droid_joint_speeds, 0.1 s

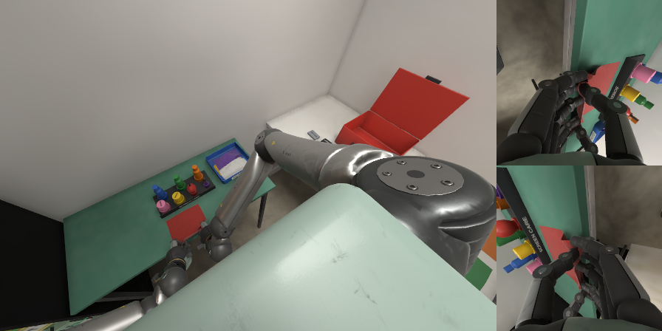R joints 60 13 -128 103 -25 -74 -24, 393 -4 25, 61 9 -79, -79 7 -61, 0, tips 0 -8 146, 23 -4 144, 0 7 148, -23 -2 145. L joints 40 37 -119 109 41 -64 -102, 390 107 23, 61 -8 -78, 79 7 61, 0, tips 0 9 145, 23 3 145, 0 -7 148, -23 4 145. Torso joints 874. Base. Camera 115 -39 810, 48 -32 -82, -55 -83 0

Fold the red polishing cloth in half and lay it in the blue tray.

[-0.13, 0.35, 0.67, 0.14, -0.59, 0.29, -0.14, 1.00, 0.000, 0.000, 0.000, 0.000, 0.000, 0.000, 0.000, 0.000, 0.000, 0.000, 0.000, 0.000, -0.23, 0.27, 0.88, 0.26, -1.37, -0.08, 0.57, 1.00, 0.000, 0.000, 0.000, 0.000, 0.000, 0.000, 0.000, 0.000, 0.000, 0.000, 0.000, 0.000, 0.000, 0.000, 0.000, 0.00]
